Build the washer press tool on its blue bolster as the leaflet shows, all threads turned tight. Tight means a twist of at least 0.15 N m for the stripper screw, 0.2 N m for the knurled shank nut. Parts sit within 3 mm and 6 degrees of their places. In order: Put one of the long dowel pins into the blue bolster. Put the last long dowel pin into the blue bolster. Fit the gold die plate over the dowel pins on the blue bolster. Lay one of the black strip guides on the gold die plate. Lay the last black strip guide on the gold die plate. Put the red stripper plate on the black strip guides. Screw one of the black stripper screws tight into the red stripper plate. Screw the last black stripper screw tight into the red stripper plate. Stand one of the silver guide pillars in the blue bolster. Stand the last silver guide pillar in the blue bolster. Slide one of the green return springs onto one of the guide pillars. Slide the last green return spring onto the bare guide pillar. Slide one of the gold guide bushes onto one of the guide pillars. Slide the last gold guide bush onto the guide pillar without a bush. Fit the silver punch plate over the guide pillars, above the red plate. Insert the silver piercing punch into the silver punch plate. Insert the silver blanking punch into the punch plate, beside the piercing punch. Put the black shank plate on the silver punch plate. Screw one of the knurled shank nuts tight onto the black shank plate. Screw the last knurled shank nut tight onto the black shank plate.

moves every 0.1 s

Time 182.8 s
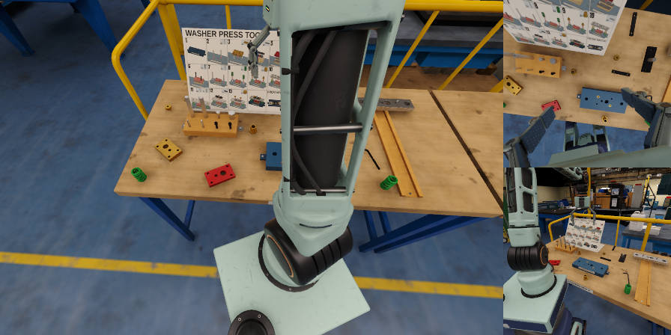C557 R520585384500600499594500534138e512501298

R500500500500500500460
R497498499500500500460
R492496498500500500460
R481497496500500500460
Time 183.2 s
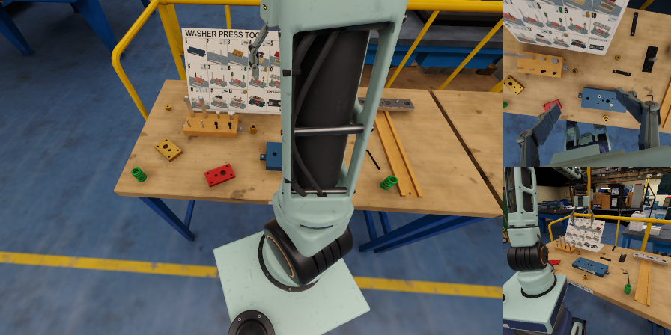C557 R517584383500600499594500534112e512501297

R468500494500500500460
R459504493500500500460
R453508492500500500460
R451510490500500500460
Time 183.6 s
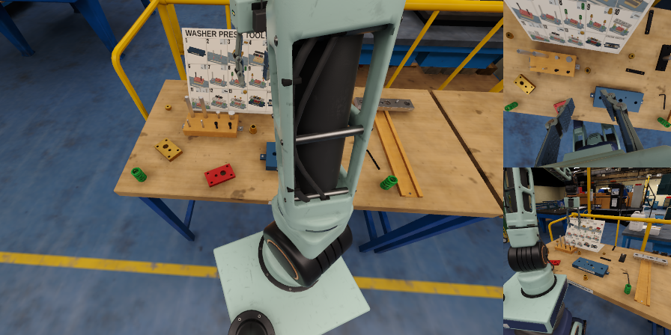C557 R499586380501600499594500534054e510500295

R451510490500500501468
R452511491
R452513491
R453514491
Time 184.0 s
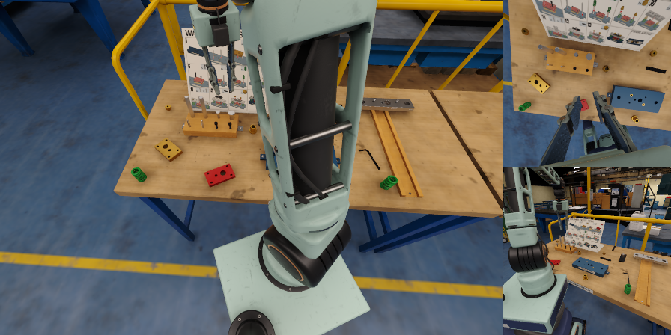C557 R478592376500600500594500534029e505501294

R454515491
R458518492
R466521494
R478518496
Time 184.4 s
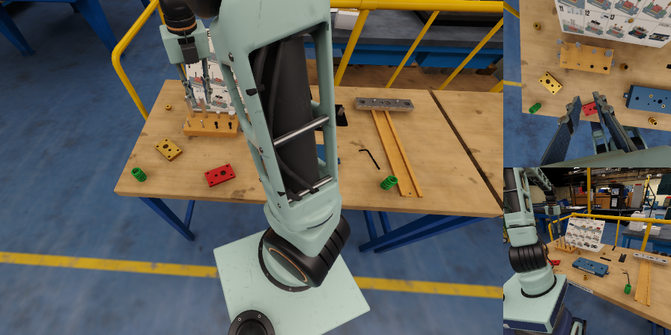C557 R462600373500600499594500534029e498504297

R490511498
R498506499
hold
hold
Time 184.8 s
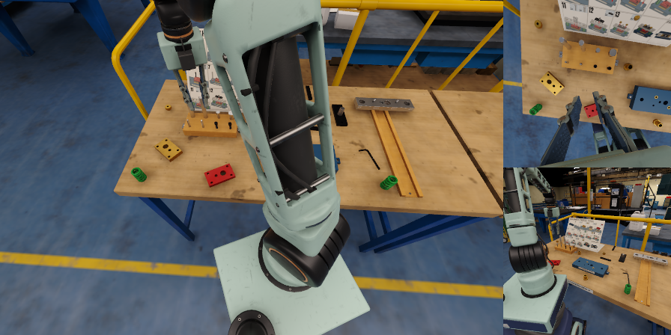C557 R460602372500600500594500534029e496504297

hold
R500500500 B499501495
B497504483
B495507468
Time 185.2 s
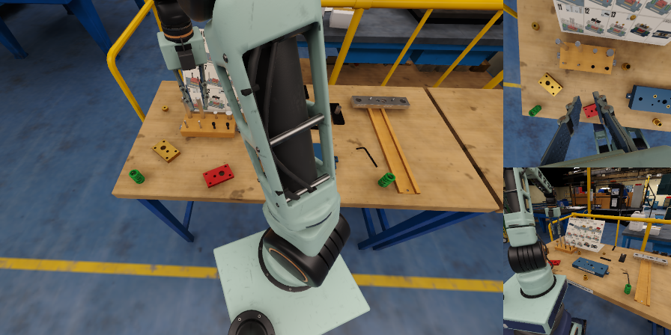C557 R460602372500600500594500534029e496504297

B493511453
B492513441
B490515433
B490516431
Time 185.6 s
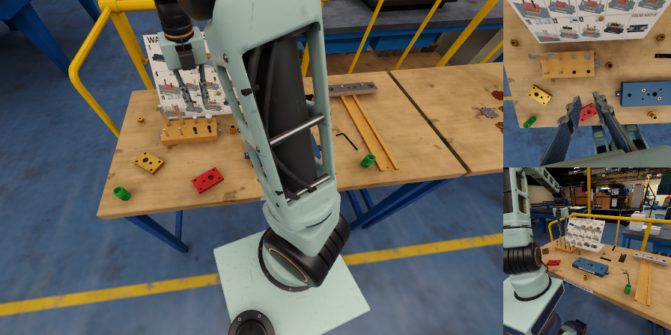C557 R460602372500600500594500534029e496504297

B490515434
B491514440
B493511449
B495508462
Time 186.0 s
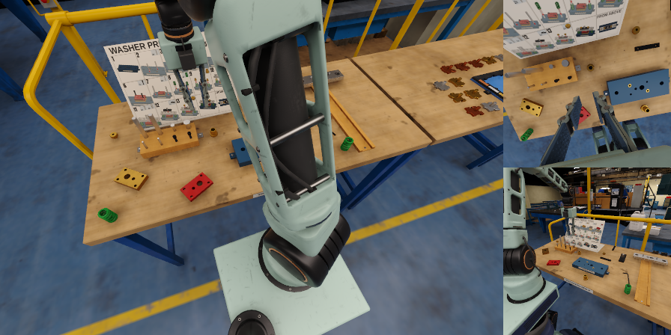C557 R460602372500600500594501534029e496504297

B497505477
hold
hold
hold
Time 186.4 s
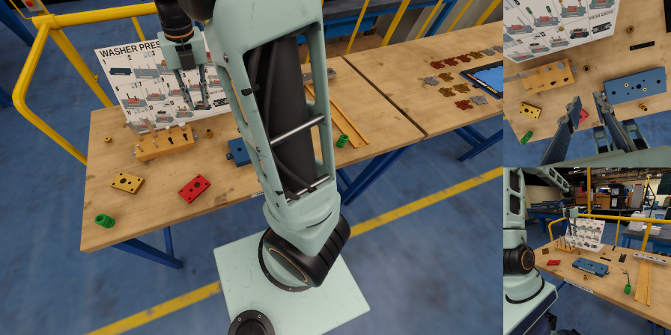C557 R460602372500600500594500534029e496504297

hold
hold
R495498499
R487497497
R473500495
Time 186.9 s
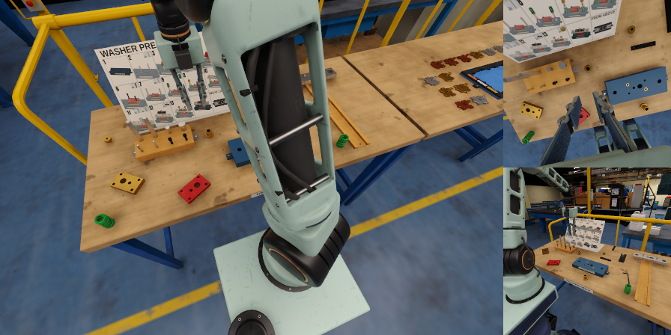C557 R457601372500600499594500534029e495504297

R462505494
R454511492
R450514490
R449515490
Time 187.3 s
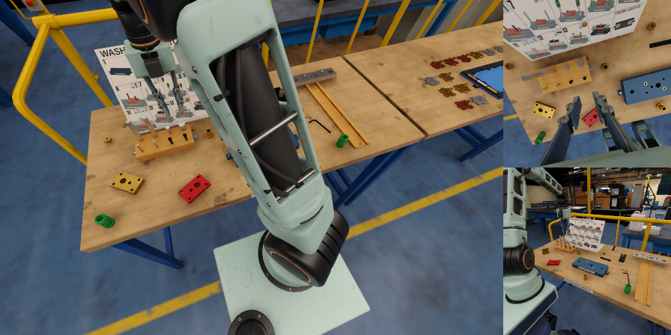C557 R439605368500600499594500534029e486509300

R450515491
R451517491
R452519491
R454522491
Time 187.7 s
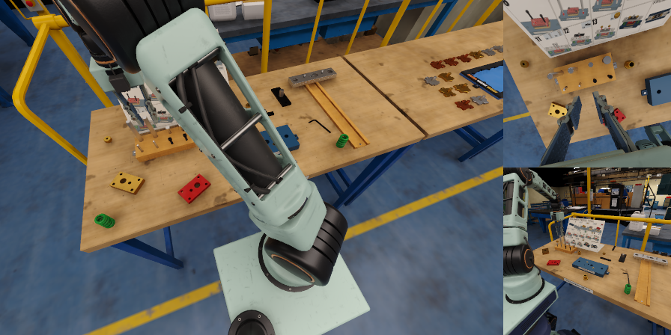C557 R417613364501600499594500534029e474517303

R458525492
R466527494
R476527496
R487523498
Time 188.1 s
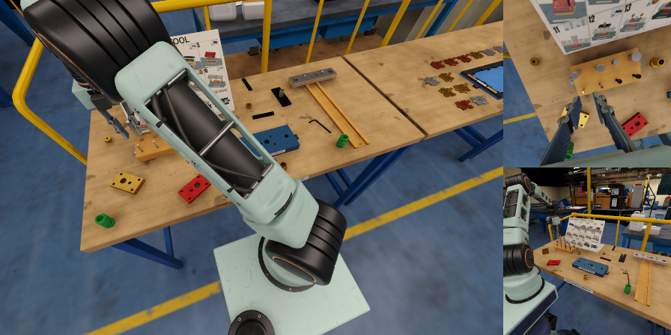C557 R403624362501600500594499534029e464527305

R495517499
R500510500
R501505500
hold
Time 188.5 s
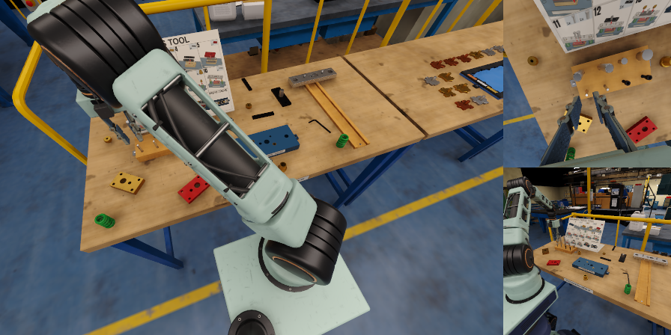C557 R401629361500600500594500534029e462529306

hold
hold
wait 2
R500503500
R499508500
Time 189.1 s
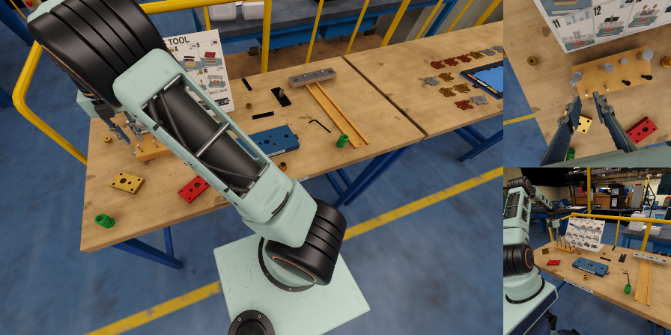C557 R401630361500600500594500534030e462529306

R499515500
R499520501e492509500
R500520500e492509500
R500517500e495507502
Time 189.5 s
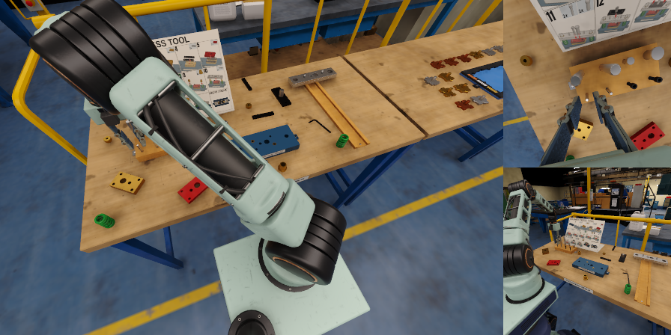C557 R401637361500600500594500534029e460532306

R500511500e497504502
R500506500e498502501
Re499500501
hold
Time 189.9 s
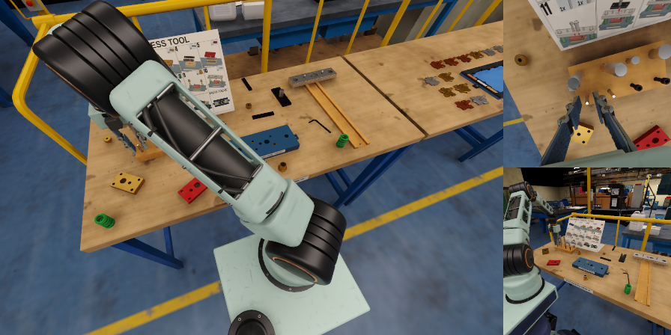C557 R401640361500600500594500534029e459533307

hold
R500500500500500500470
hold
hold
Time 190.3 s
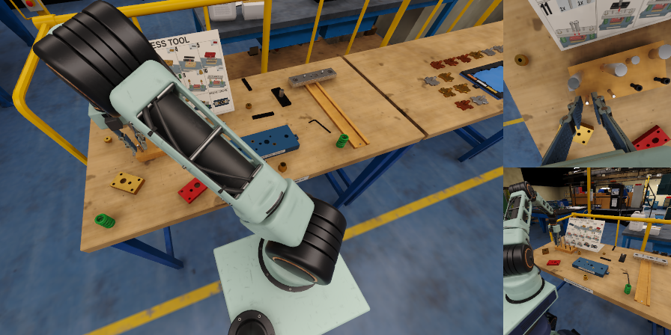C557 R401640361500600500594500534017e459533307

hold
hold
hold
hold
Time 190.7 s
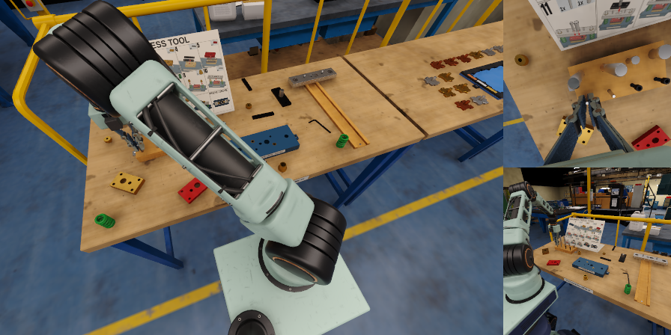C557 R401640361500600500594500534006e459533307

hold
R500493500
R501485500
R502471500
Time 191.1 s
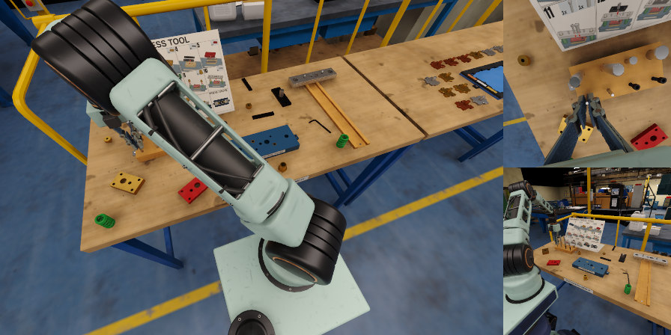C557 R401637361500600500594500534006e460532306

R506462500
R518460500
R533464501
R545474502
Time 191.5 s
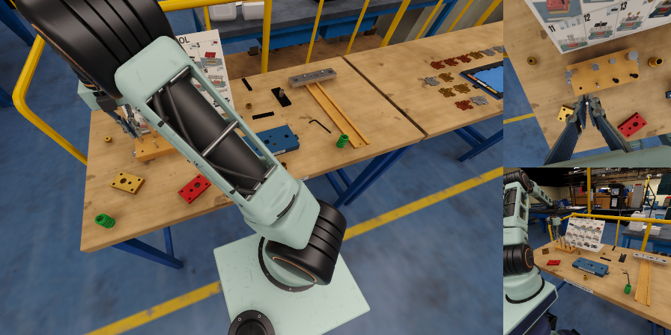C557 R409621362500600500594500534006e468522303

R550485502
R553493501
R553496501
R553499501
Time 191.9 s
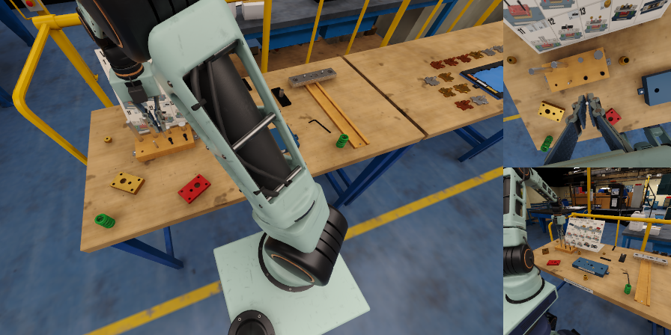C557 R431617362499600500594501534006e482511299

R553500502
R553500502
R553500501
R554500501
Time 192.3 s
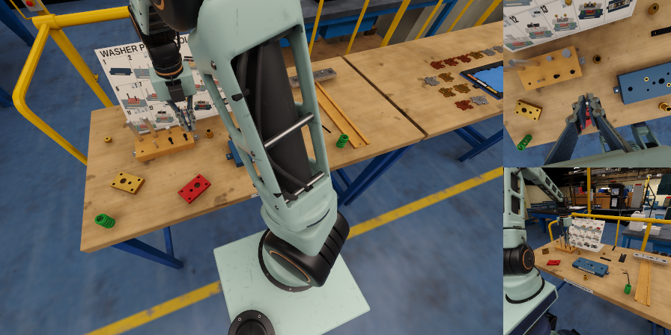C557 R454617363499600500594501534006e494505296

R554500501
R553500502
R553500502
R554503501500501499500
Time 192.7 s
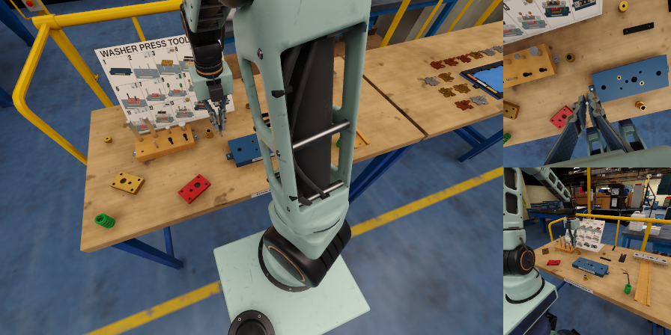C557 R478617363499600500594501534006e505501293

R552506501
R550512502
R545518502
R533525501
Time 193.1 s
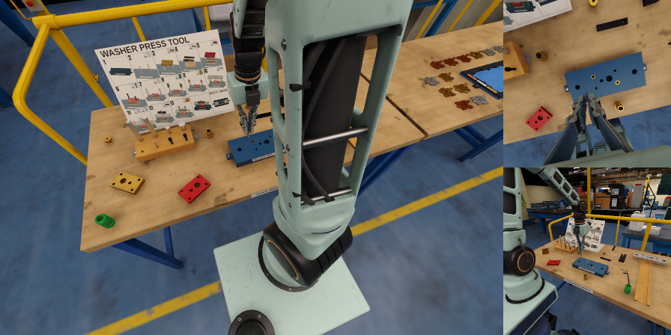C557 R499622364499600499594501533006e510500294

R521528501501500499500e492506513
R511525501
R504518500
R501510500
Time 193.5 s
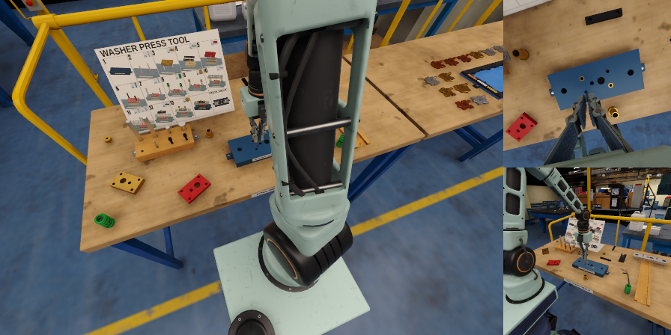C557 R506632364500600500594500533006e507502299

R500505500
hold
hold
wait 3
R499500500
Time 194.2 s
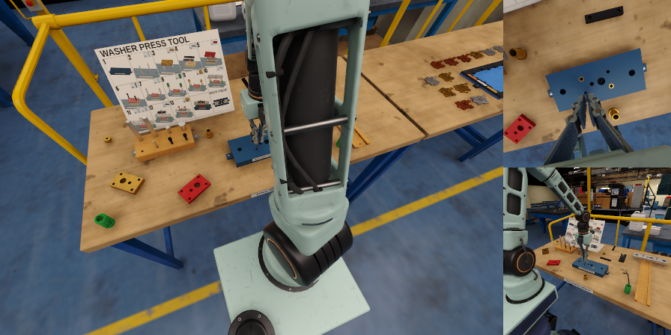C557 R506633364500600500594500533006e506503300

R498501500
R497502499499500500500
R497502499
hold
